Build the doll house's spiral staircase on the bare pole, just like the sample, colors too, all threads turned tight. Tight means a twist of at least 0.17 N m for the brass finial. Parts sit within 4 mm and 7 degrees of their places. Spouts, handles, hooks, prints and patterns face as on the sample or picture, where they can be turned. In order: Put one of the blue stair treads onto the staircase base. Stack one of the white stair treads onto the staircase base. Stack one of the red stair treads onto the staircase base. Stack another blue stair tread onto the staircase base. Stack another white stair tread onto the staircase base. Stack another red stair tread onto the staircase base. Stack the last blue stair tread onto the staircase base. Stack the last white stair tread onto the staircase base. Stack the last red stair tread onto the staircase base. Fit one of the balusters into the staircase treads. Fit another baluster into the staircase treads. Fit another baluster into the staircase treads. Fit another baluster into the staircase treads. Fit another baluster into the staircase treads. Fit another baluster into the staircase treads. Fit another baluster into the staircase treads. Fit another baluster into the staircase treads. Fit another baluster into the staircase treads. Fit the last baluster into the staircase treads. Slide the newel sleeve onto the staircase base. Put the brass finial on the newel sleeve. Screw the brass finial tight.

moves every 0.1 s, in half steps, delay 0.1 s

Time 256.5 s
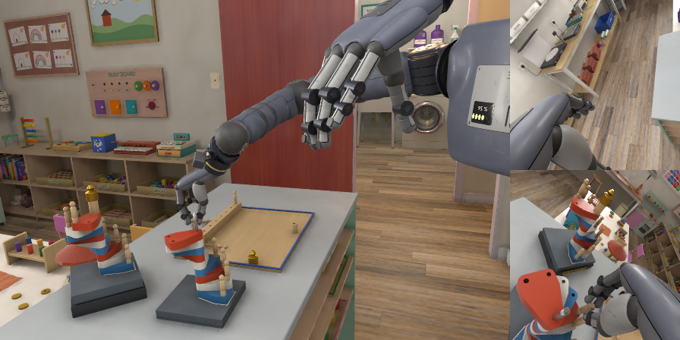C515 R461587471498600501411498545007t515535625i524556626m506558625r490540566l478539560e530526525 L528519357500600500595500532096t515512623i521394624m504394625r487393622l472396602e600502308

R491500499i499500499m500496500
R486500497m500496500
R481500497t500503499i499499500m501500500
R481500497t501508498i499496499m500499499l501500499
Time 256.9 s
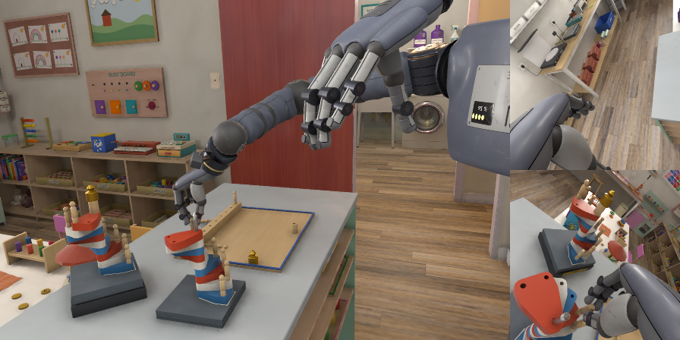C515 R459587470498600501411498545006t515533625i524555625m506553625r490540566l478539560e529526523 L528519357500600500595500532096t515512623i521394624m504394625r487393622l472396602e600502308

R488500498t501510497m500499498r500500497l501500497
Rt501508498m500499499
Rt502508498i499496499m500498499r500500497
Rt502509498m500497499r500500497l500500498
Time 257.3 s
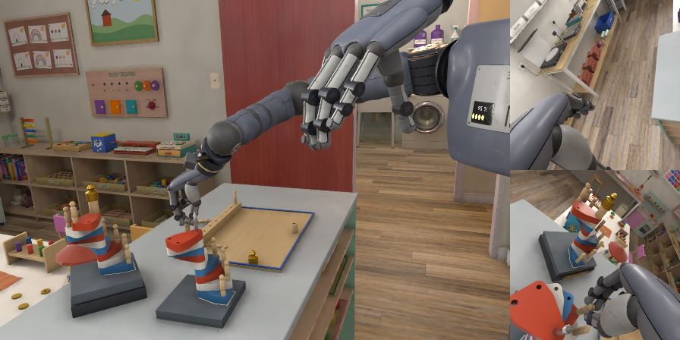C515 R457587470498600501411498545004t514535624i523555625m506554625r491540563l479539557e529526522 L528519357500600500595500532096t515512623i521394624m504394625r487393622l472396602e600502308

Ri499494498l500500498
Rt502509497r500500497l501500498
Rr500500497l501501498
R498502501t502510497l500501498
Rr499501498l500500498
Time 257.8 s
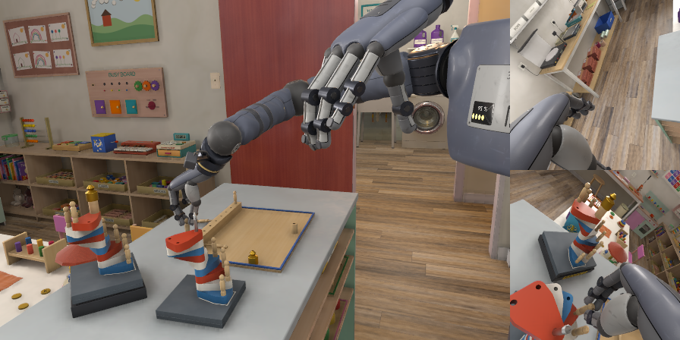C515 R457587470498600501411498545003t514536624i524555626m506554625r491540560l479540555e529526522 L528519357500600500595500532096t515512623i521394624m504394625r487393622l472396602e600502308

Rm499497498l500500498
Rl500501498
Rt502511497i498493498r500501499
R501500502t501505499i499497499m500499500
R501498502499500498500t500499500i500499500m501501501r500499500l500499501
R498496501498500494500t500498500i500501500m501502501r500499501l500499501
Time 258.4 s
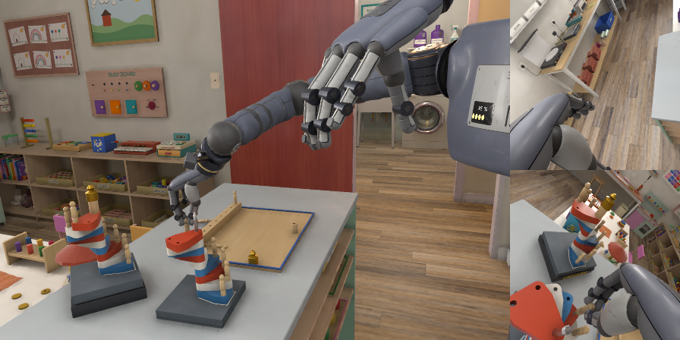C515 R457587470498600501411498545003t514536624i524555626m506553624r490541557l478541552e529526522 L528519357500600500595500532096t515512623i521394624m504394625r487393622l472396602e600502308

R498494501495500493500t500497500i500503500m500503500
R500494500496500495500t500497500i500504500m500505500
Rt500493500i500510500m500510500r500500502l501500502
Rt501491500i500512500m500513501r500500503l500500502
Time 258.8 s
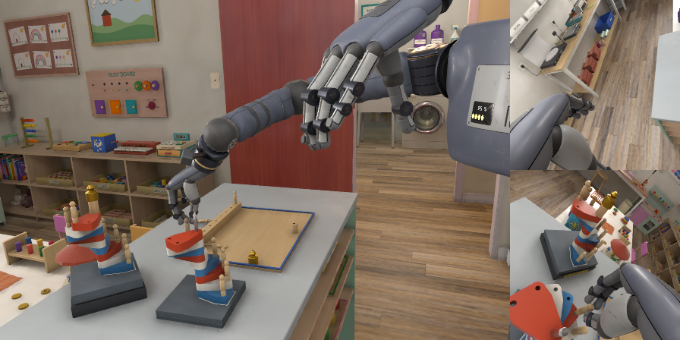C515 R456586470502600498411502545011t514532625i524559626m506557625r490540558l478540553e529526523 L528519357500600500595500532096t515512623i521394624m504394625r487393622l472396602e600502308

Rt501493500r500499503l501499505
Rr500501505
Rl501499504
Rr500501503l500500502
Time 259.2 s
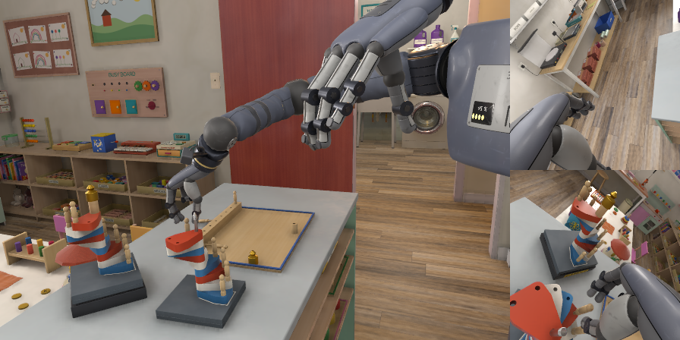C515 R457586470502600498411502545030t515525625i524569626m506569626r490539562l479539557e529526523 L528519357500600500595500532096t515512623i521394624m504394625r487393622l472396602e600502308

R498496501498500496500r500500502l500500502
R496486502498500494500l500500501
R487482505497500493500
R477484512497500493500
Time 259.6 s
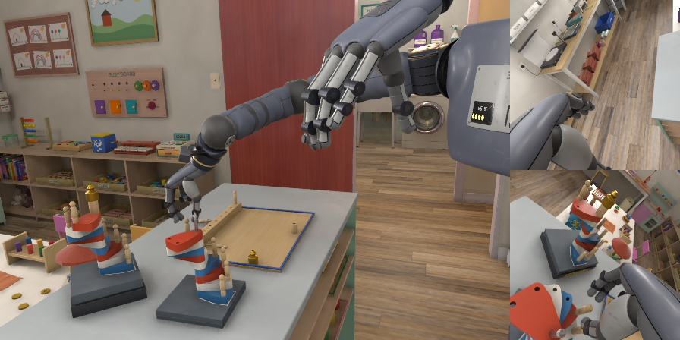C515 R456585470504600497411505545031t515524625i524570626m506569626r490540565l479539560e529525522 L528519357500600500595500532096t515512623i521394624m504394625r487393622l472396602e600502308

R473492514498500494500
R478500509
R489508505
R496510502500500500500
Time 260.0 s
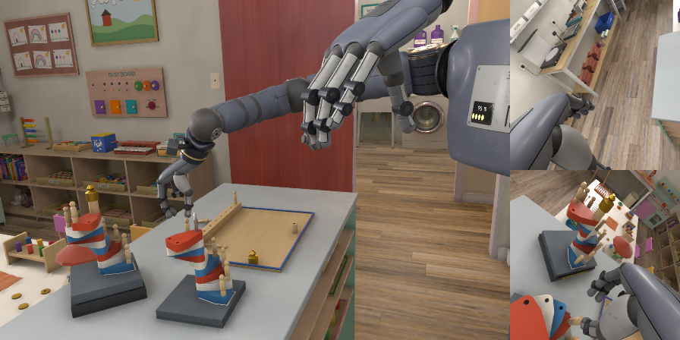C515 R451584473508600496411509545031t515524625i524570626m506569626r490540566l479539560e528524521 L528519357500600500595500532096t515512623i521394624m504394625r487393622l472396602e600502308

R499514503
R499524503e498504496
R499534503t501501500e502506499
R500544504
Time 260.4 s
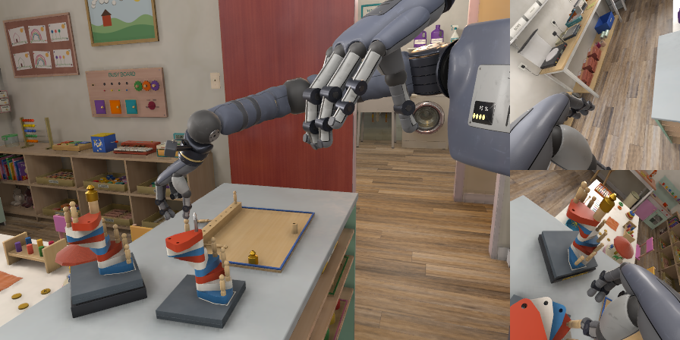C515 R451585473508600495411509545031t514523624i524570626m506569626r490540566l479539560e527525520 L528519357500600500595500532096t515512623i521394624m504394625r487393622l472396602e600502308

R500554506
R499562509t501505500
R498572512t501507500
R498584512t502508500
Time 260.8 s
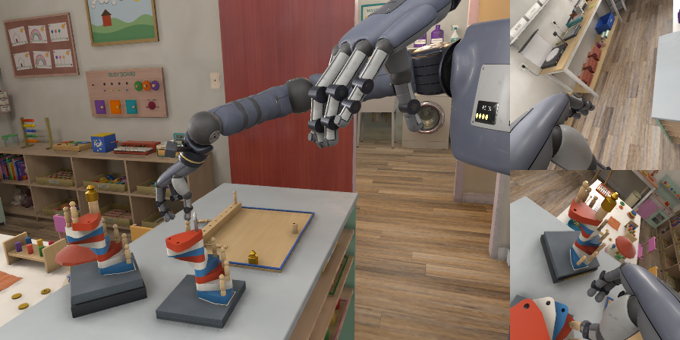C515 R451585472508599493411510544035t514520624i524570626m506569626r490540566l479539560e527525519 L530519356500600500595500532096t515512623i521394624m504394625r487393622l472396602e600502308

R499584509t502508500
hold
R504552509t502507500
R503536507
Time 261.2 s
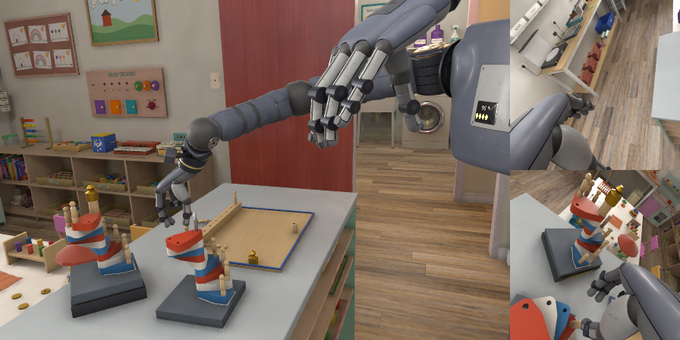C515 R451589472509599493411511544031t515524624i524570626m506569626r490540566l479539560e527527519 L530519356500600500595500532096t515512623i521394624m504394625r487393622l472396602e600503308

R500520504t501505501
R499508503
R501502502
Rt500504500
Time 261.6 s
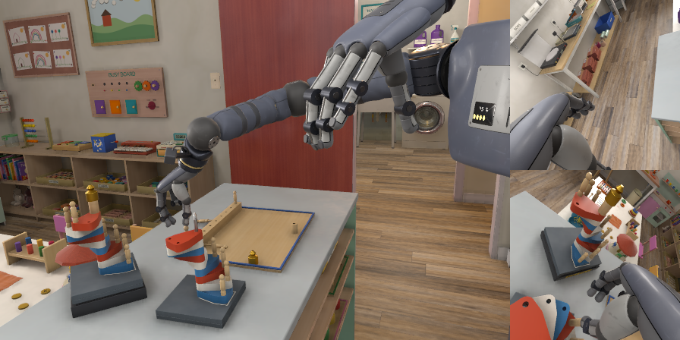C515 R451589472509599494411511544029t516525625i524570626m506569626r490540566l479539560e527527519 L528519357500600500595500532096t515512623i521394624m504394625r487393622l472396602e600503308

Rt499503500
hold
Rt499500499
R499502503t499499499
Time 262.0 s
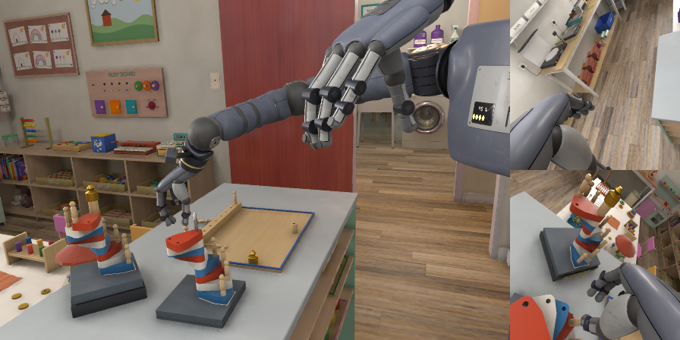C515 R451588472508600495411510545027t516528625i524570626m506569626r490540566l479539560e527526519 L528519357500600500595500532096t515512623i521394624m504394625r487393622l472396602e600502308

R501496502
R501488508500502500500t499499499
R503478518500504500500t499498500
R509474542501508502500t500498500e511482532
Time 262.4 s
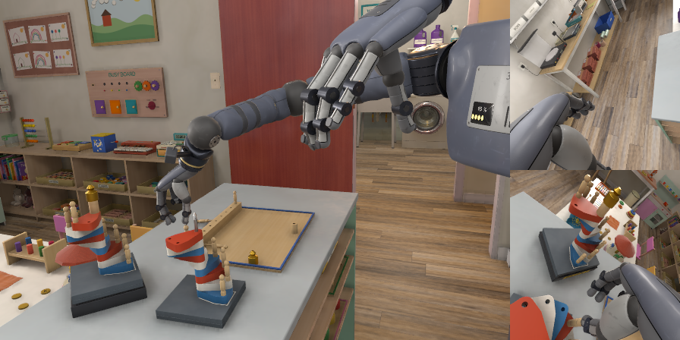C515 R451587474508600496411510545028t515527624i524570626m506569626r490540566l479539560e528525521 L528519357500600500595500532096t515512623i521394624m504394625r487393622l472396602e600502308

R515476567501512502500e521480550
R521484591501516502500t500501500i500497499m500499499e530486561
R522494604501518502500t500505499i500495499m500496499r500500499l500500499e539490566
R523500610501518502500t500502500i500495500m500496500r500500501l501500500
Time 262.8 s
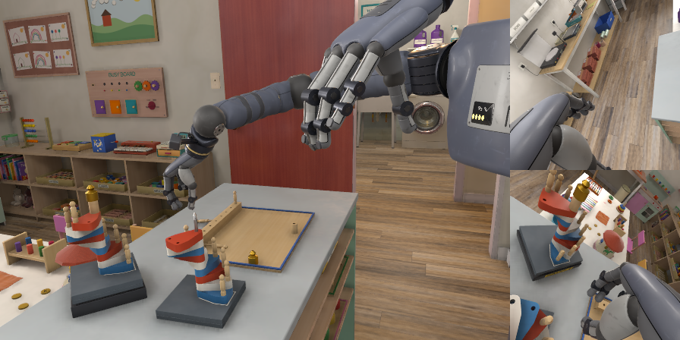C515 R454582489506600495416508554028t515526624i524568625m506568625r490540566l479539560e534522533 L528519357500600500595500532096t515512623i521394624m504394625r487393622l472396602e600502308

R525502609503520501500t500501500i500499500m500499500l501500500
R525500609503520501500t501505499i499498499m500498499r500500499l500500499
R524500607501520502500t500499500i500499500m500499500r499500500l499500500
R525500609501520502500t500503500i500497500m500497500r500500499l500500499
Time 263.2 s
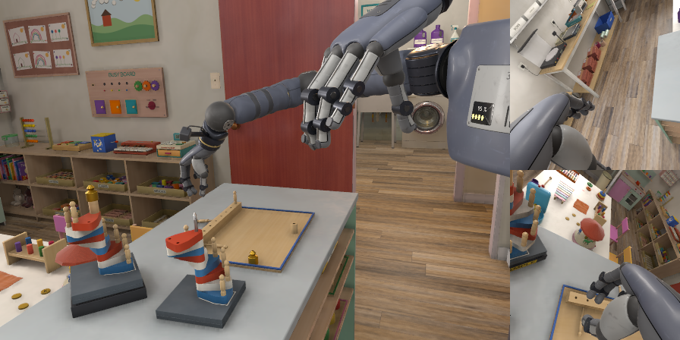C515 R459582510505600496424506564022t515528624i524565625m506566625r490540566l479539559e541521543 L528519357500600500595500532096t515512623i521394624m504394625r487393622l472396602e600502308

R525500609503520501500t500506499i500495499m500496499r500500497l501501498
R523500610503518501500t500500501i500501500m500500501r500500501l501500501
R522500608503518501500m500501501
R524500607503520501500i500503501m500502501r500500502
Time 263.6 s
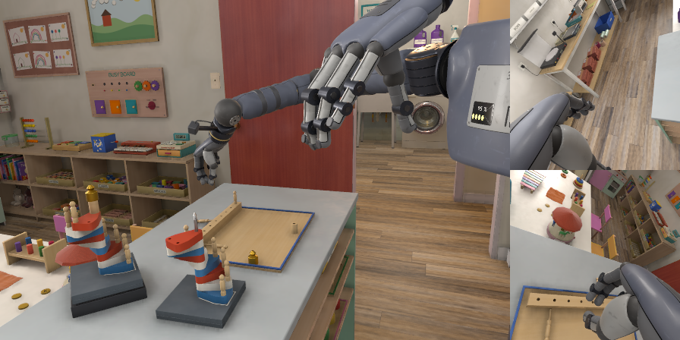C515 R464583533503600496433505575014t515533623i523561624m506562624r490540564l479539558e551519552 L528519357500600500595500532096t515512623i521394624m504394625r487393622l472396602e600502308

R524500607503520501500t500499500
R522504608501520502500
R524514607503520501500
R522530604503518501500
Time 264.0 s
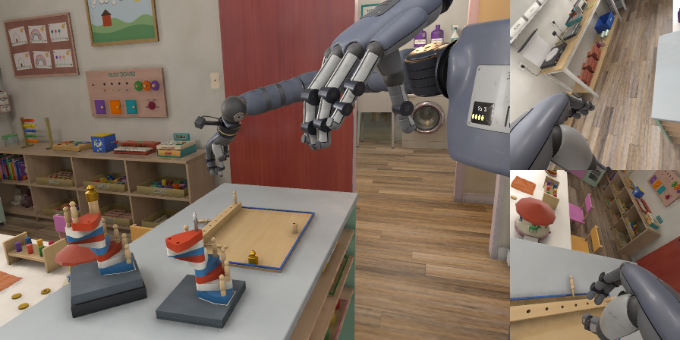C515 R468583557501600497445503584020t515530624i523564625m506564625r490540566l479539560e559517558 L528519357500600500595500532096t515512623i521394624m504394625r487393622l472396602e600502308

R522546597503518501500
R519560590503516501500e497504499
R519568585503516501500
R515566583503516501500
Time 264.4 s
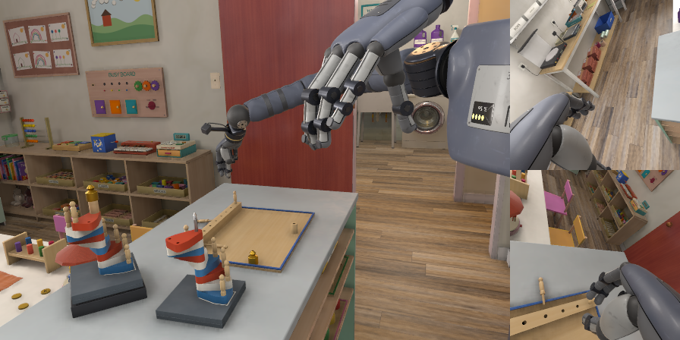C515 R473592578501600498457502590019t515530624i523564625m506564625r490540566l479539560e561518559 L528519357500600500595500532096t515512623i521394624m504394625r487393622l472396602e600502308

R516568580503514501500
R515558567503512501500
R512540549503510501500
R507522527
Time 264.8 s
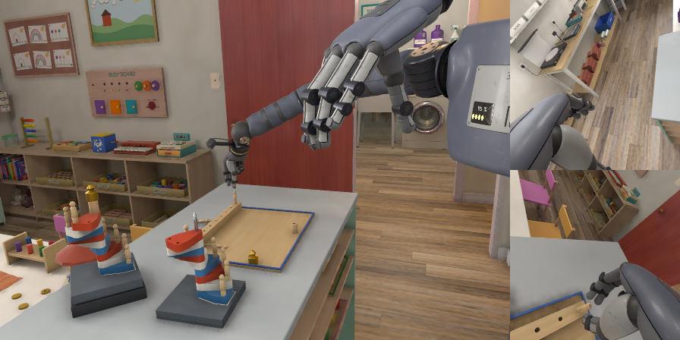C515 R477606595500600500466500594019t515530624i523564625m506564625r490540566l479539560e557523556 L528519357500600500595500532096t515512623i521394624m504394625r487393622l472396602e600502308

R502508510
hold
hold
hold
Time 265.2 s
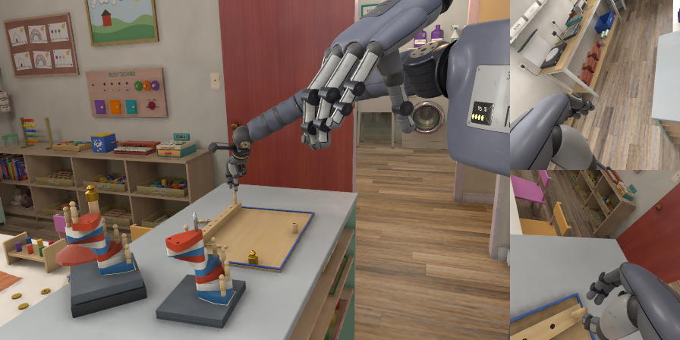C515 R477609599500600500468500595019t515530624i523564625m506564625r490540566l479539560e556525555 L528519357500600500595500532096t515512623i521394624m504394625r487393622l472396602e600502308

hold
R499512498
R499524498
R499530498
R500530500t500504500i500496500m500495500
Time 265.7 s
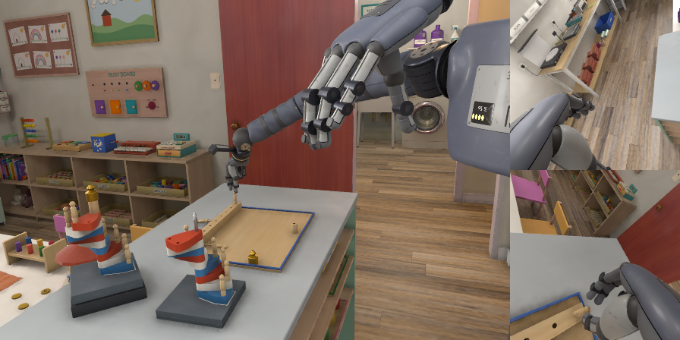C515 R477611598500600500468500595019t515530624i523564625m506564625r490540566l479539560e555527554 L528519357500600500595500532096t515512623i521394624m504394625r487393622l472396602e600502308

R500524500i500495500
R500516500t500504500i500495500m500495500
R500508500t500504500i500495500m500494500
Ri500495500m500495500
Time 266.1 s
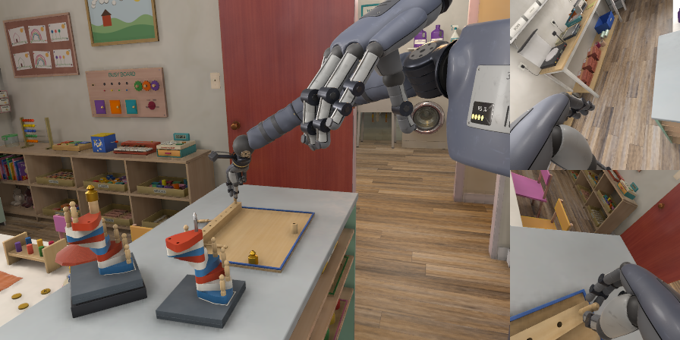C515 R477617598500600500468500595010t515534624i523559626m506559626r490540566l479539560e553530551 L528519357500600500595500532096t515512623i521394624m504394625r487393622l472396602e600502308

Rt500504500i500494500m500494500
Rt500499500i500494500m500499499
R500498500t500503499i500499499m500498499
R500488500t500508497i499498498m500496497r500500499l500500498
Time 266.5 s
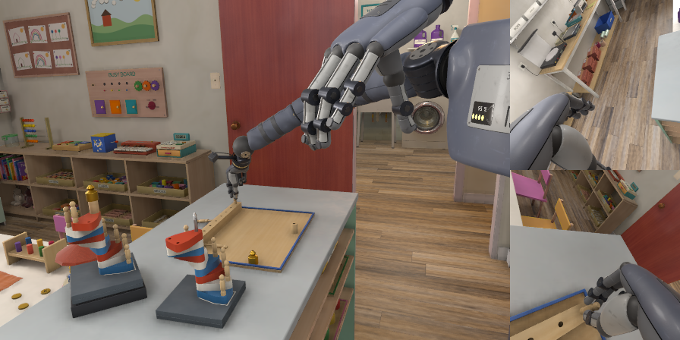C515 R477617598500600500468500595005t515534625i524554626m506555626r490540566l479539560e553531551 L528519357500600500595500532096t515512623i521394624m504394625r487393622l472396602e600502308

R502472499t501511497m500495498r500500497l500500497
R501446497i499497499l501500497
R499424492t500508498r500500497l501500497
R495412472r500500497
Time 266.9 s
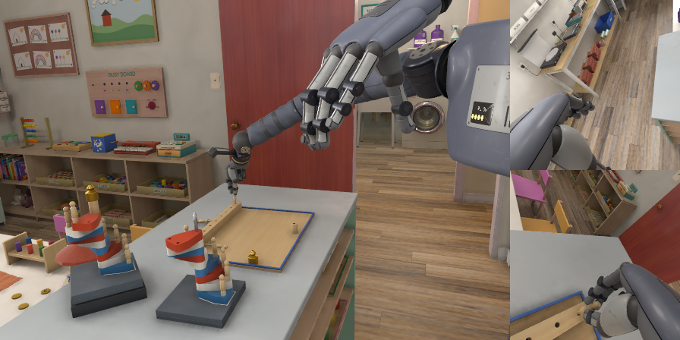C515 R477609598500600501468499595003t516537624i524555625m507555626r490540563l479539557e557524555 L528519357500600500595500532096t515512623i521394624m504394625r487393622l472396602e600502308

R492408451500498500500t499508497i499496498r500500497l500500498
R487412434500496500500t500510497i499495498m499494497r500500497l500500498
R485418424500494500500t500511496r500500497l500501498
R483424418500494500500m499493497l500501498
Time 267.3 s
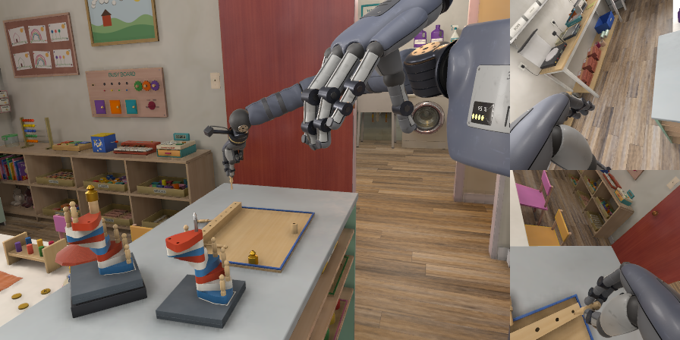C515 R475592589499600501467499594003t516536624i523554625m506555626r490540560l479539555e561518559 L528519357500600500595500532096t515512623i521394624m504394625r487393622l472396602e600502308

R485426417500496500500t500511496r500501498l500501498
R485426417502496499500
R483426418502496499500l500501499
R482426416500496500500r499501499l500501499e478486490
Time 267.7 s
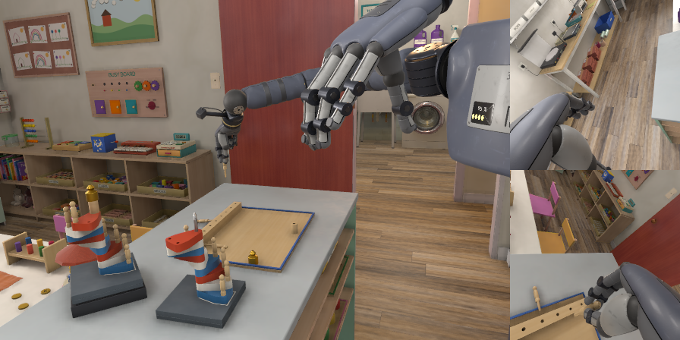C515 R472576571499600502464498593002t516537624i524554625m506555625r491540558l479540552e561516560 L528519357500600500595500532096t515512623i521394624m504394625r487393622l472396602e600502308

R484426416500494500500
R484424416500494500500
R484428416500494500500r500502499l500501499
R481436410503496501500t499509497m500495497
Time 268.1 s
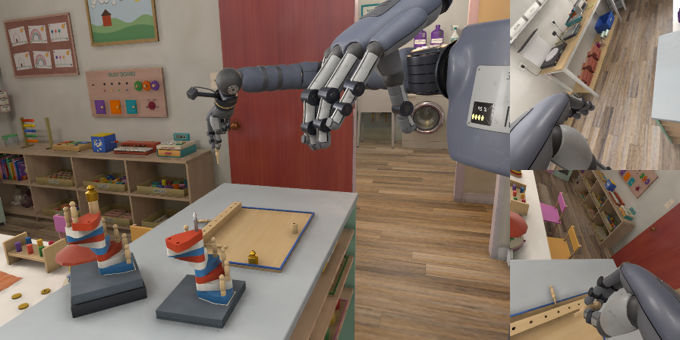C515 R468559553499600502460497592002t516537624i524554625m506555625r490541557l478541551e556513556 L528519357500600500595500532096t515512623i521394624m504394625r487393622l472396602e600502308

R481450404503496501500t499507498i499496499m500496498
R480470396500494500500m500495498
R478484392500494500500t499507498i499497499m500495498
R477494390502494499500e446496445
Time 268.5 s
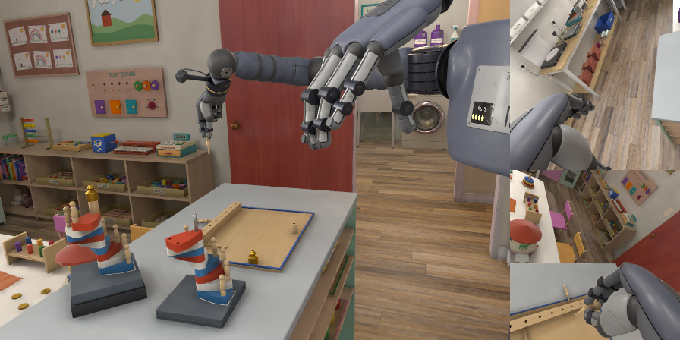C515 R464548533498600503457496590003t516537624i523554625m506555625r490543556l478542550e546512549 L528519357500600500595500532096t515512623i521394624m504394625r487393622l472396602e600502308

R477500390502494499500e449496441
R477504390501492502500e452502438
R479510389501494502500e451502432
R479524394501494502500
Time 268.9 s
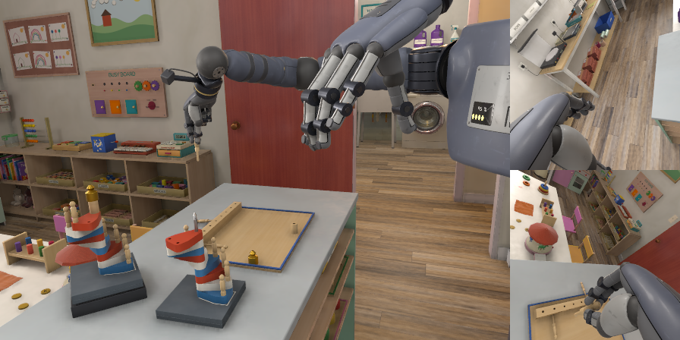C515 R459548506497600505452494588003t515536624i523554625m506555626r490543556l478542550e532512532 L528519357500600500595500532096t515512623i521394624m504394625r487393622l472396602e600502308

R479540400503494501500
R482558406502494499500
R483566409500494500500
R483570414501496502500
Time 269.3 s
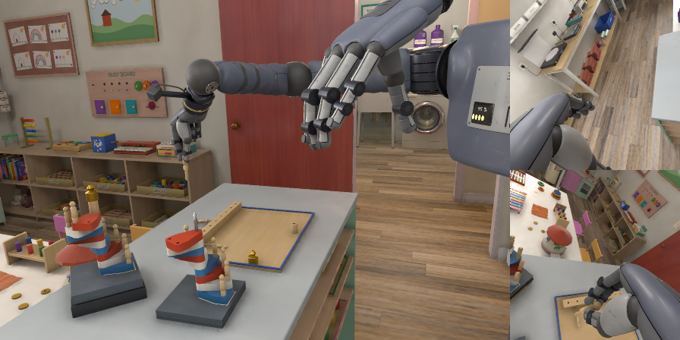C515 R455556487497600506449493586003t515536624i523554625m506555626r490543556l478542550e526515520 L528519357500600500595500532096t515512623i521394624m504394625r487393622l472396602e600502308

R485572417501496502500
R486572426501496502500e486528432
R489570437501496502500
R493554462t499510497i500496498
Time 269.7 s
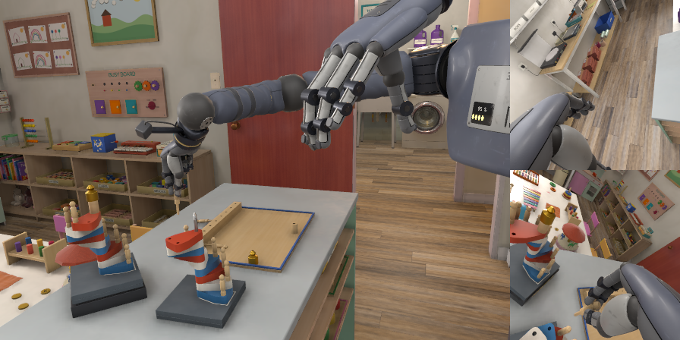C515 R451573468496600507446492584003t515536624i523554625m506555626r490543556l478542550e522524502 L528519357500600500595500532096t515512623i521394624m504394625r487393622l472396602e600502308

R497534482t499508498i500497499
R498514496
hold
hold
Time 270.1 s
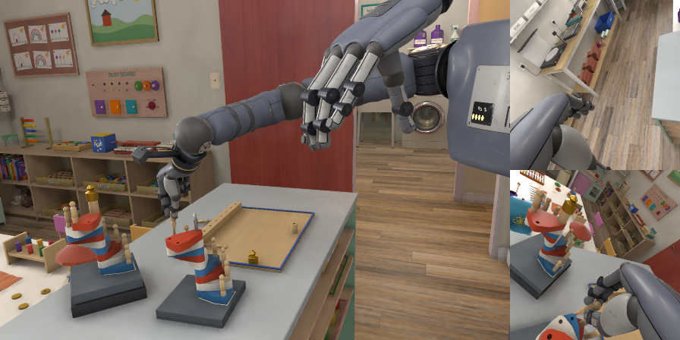C515 R450580464495600507446492583003t515536624i524554625m506555626r490543556l478542550e522526499 L528519357500600500595500532096t515512623i521394624m504394625r487393622l472396602e600502308

hold
hold
hold
R503504501496500495500
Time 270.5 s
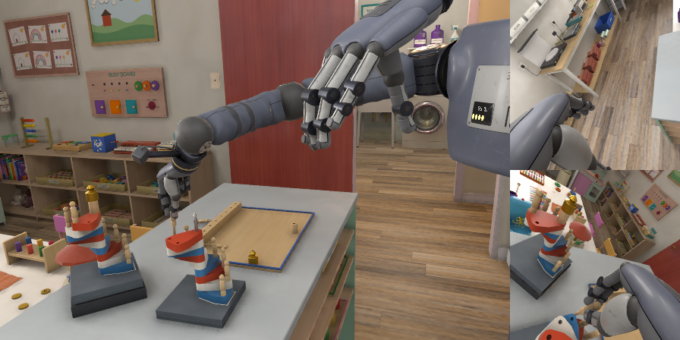C515 R450580464495600507446492583003t515536624i524554625m506555626r490543556l478542550e522526499 L528519357500600500595500532096t515512623i521394624m504394625r487393622l472396602e600502308

R503508501492498492500
R501510502495500493500
R501510502
R502512499
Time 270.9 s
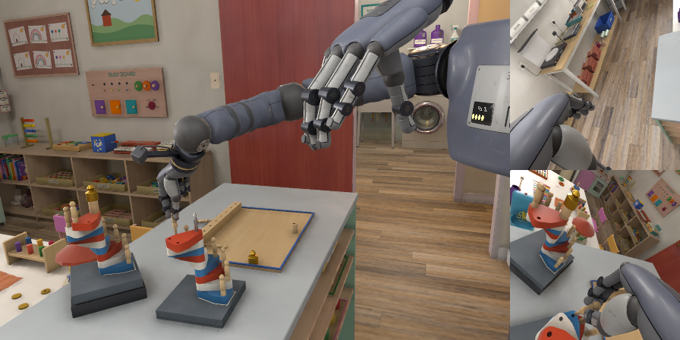C515 R451581464499600503445497584003t515536624i524554625m506555626r490543556l478542550e522526499 L528519357500600500595500532096t515512623i521394624m504394625r487393622l472396602e600502308

R500516500
R500520500
R500522500
R498514501
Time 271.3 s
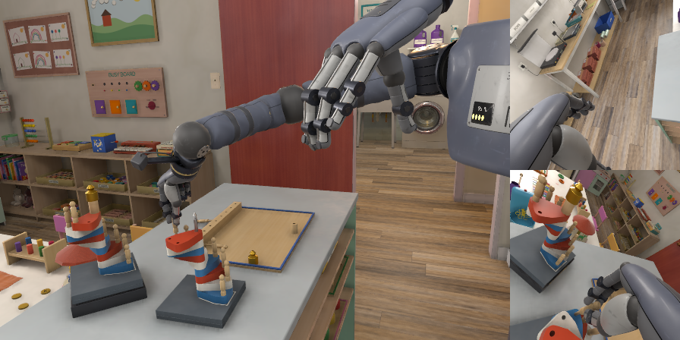C515 R451585464499600503445497584003t515536624i524554625m506555626r490543556l478542550e522529498 L528519357500600500595500532096t515512623i521394624m504394625r487393622l472396602e600502308

hold
R500500500
hold
hold
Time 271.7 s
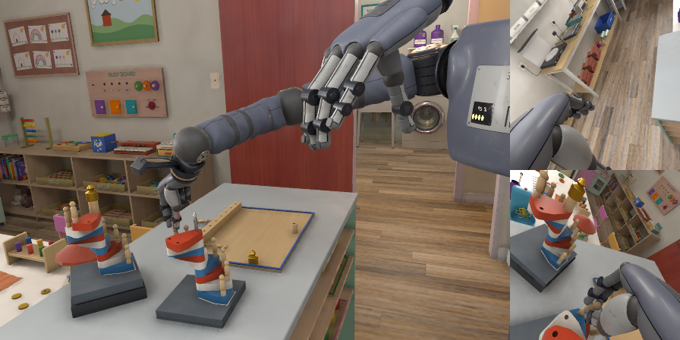C515 R450587464499600503445497584003t515536624i524554625m506555626r490543556l478542550e522529498 L528519357500600500595500532096t515512623i521394624m504394625r487393622l472396602e600502308

hold
Rt500504499i499499500m500498499
R500498500497500499500t500499500i500499500m500499500
R500494500495500498500t500498500i500501500m500501500
R499488503490500496500t500497500i500503500m500503500
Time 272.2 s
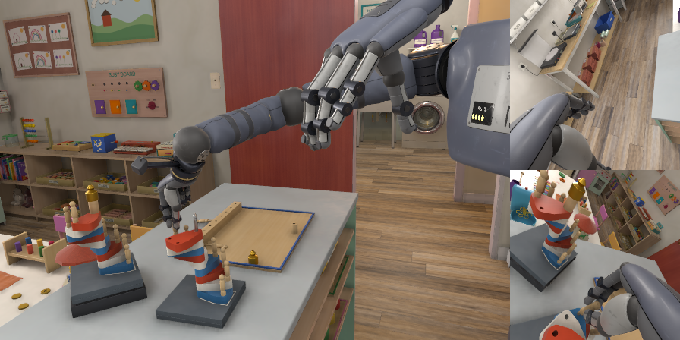C515 R450586464500600502445498584005t515535625i524554626m506556626r490543556l478542550e522529498 L528519357500600500595500532096t515512623i521394624m504394625r487393622l472396602e600502308

R499484503486500493500t500497500i500505500m500504500
R499480503485500491500t500493500i501510500m500510500r500499502l500499501
R501486502489500494500t500491500i500512500m500512500r500497503l501497503
Rr500498506l500498504
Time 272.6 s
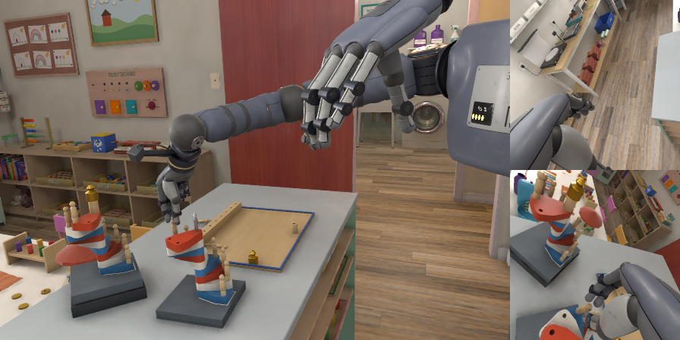C515 R450583464505600492446509583021t515528625i524564625m506565626r490541558l478541552e522527501 L528519357500600500595500532096t515512623i521394624m504394625r487393622l472396602e600502308

Rr500499504l501499506
Rl501499505
R500498500m500500499r500500502
R498494501r500500502l500500502
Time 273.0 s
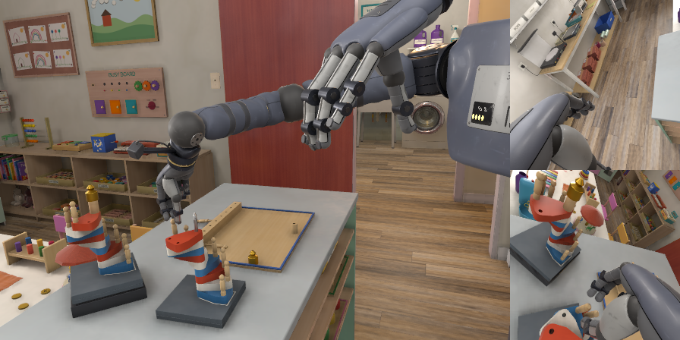C515 R451583464505600492446510583030t515524624i524569626m506570626r490540562l479539558e522527501 L528519357500600500595500532096t515512623i521394624m504394625r487393622l472396602e600502308

R495490504r500500502
R488488514r500500502l500500501
R481488521r500500502
R482496519r500500502
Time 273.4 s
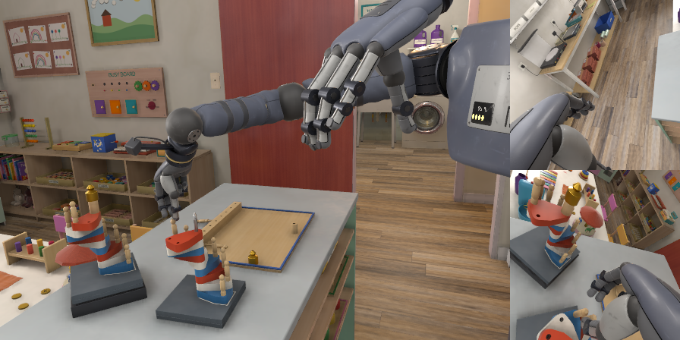C515 R448580467505600492446510583030t515524624i524569626m506569625r490540565l479539559e522526501 L528519357500600500595500532096t515512623i521394624m504394625r487393622l472396602e600502308

R488506512
R494512507
R500512504
R504512505e500498506
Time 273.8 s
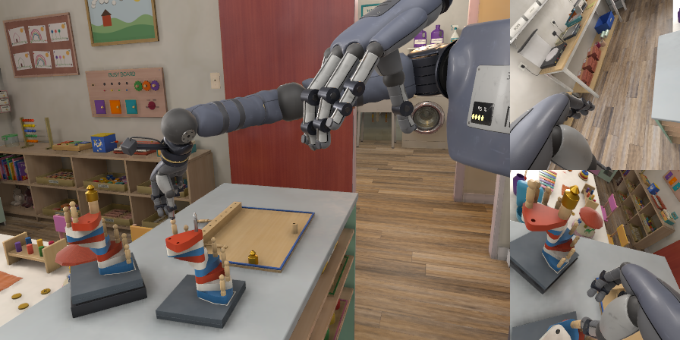C515 R446582469505600492445510583030t515524624i524569626m506569625r490540566l479539559e522526501 L528519357500600500595500532096t515512623i521394624m504394625r487393622l472396602e600502308

R506514508
R504516509
R500516506502500499500t500501500
hold
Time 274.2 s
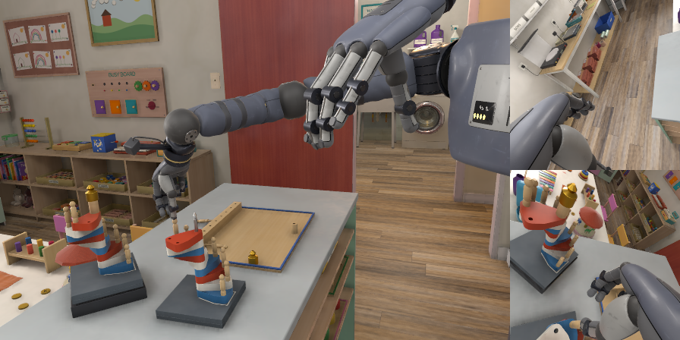C515 R447582470505599491445510583031t515523624i524569626m506569625r490540566l479539559e522526503 L528519357500600500595500532096t515512623i521394624m504394625r487393622l472396602e600502308

Rt499502500
hold
Rt500503500
hold
hold
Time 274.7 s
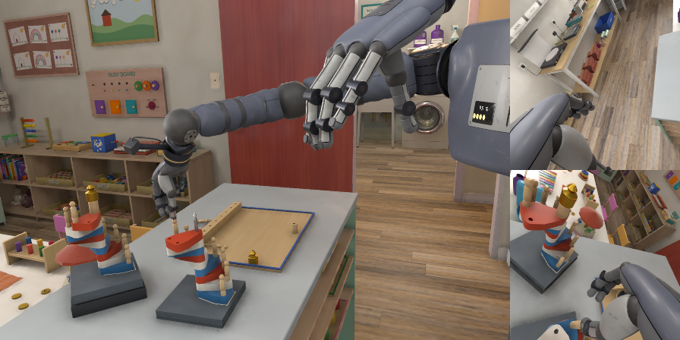C515 R447582469505599491445510583031t515524624i524569626m506569625r490540566l479539559e522526503 L528519357500600500595500532096t515512623i521394624m504394625r487393622l472396602e600502308

hold
Rt499501500
hold
hold
hold
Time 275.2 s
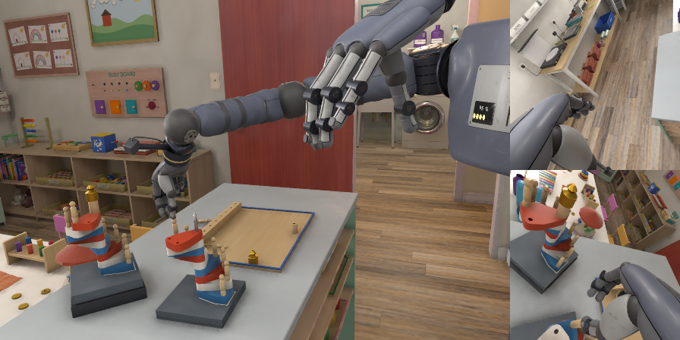C515 R447582470505599491445510583029t515525624i524569626m506569625r490540566l479539559e522526503 L528519357500600500595500532096t515512623i521394624m504394625r487393622l472396602e600502308

Rt499500500
hold
hold
Rt499499501
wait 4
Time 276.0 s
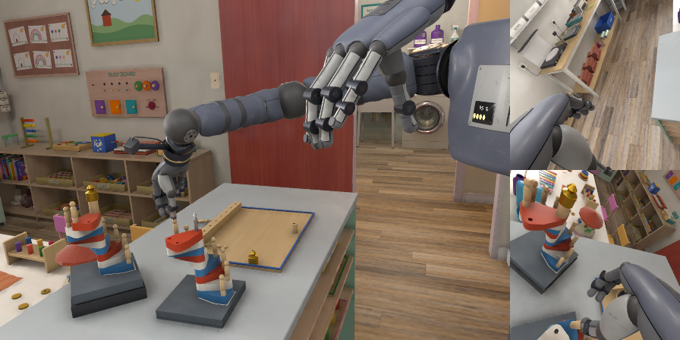C515 R447582470505599491445510583031t515523625i524569626m506569625r490540566l479539559e522526503 L528519357500600500595500532096t515512623i521394624m504394625r487393622l472396602e600502308

hold
Rt500502499
Rt500503499
hold
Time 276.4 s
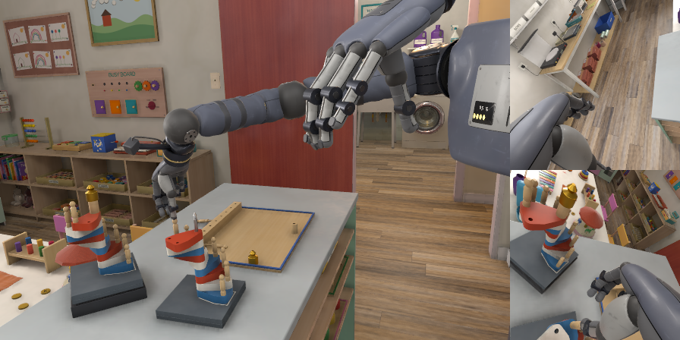C515 R447582469505599491445510583031t515523625i524569626m506569625r490540566l479539559e522526503 L528519357500600500595500532096t515512623i521394624m504394625r487393622l472396602e600502308

Rt500503500
hold
hold
hold
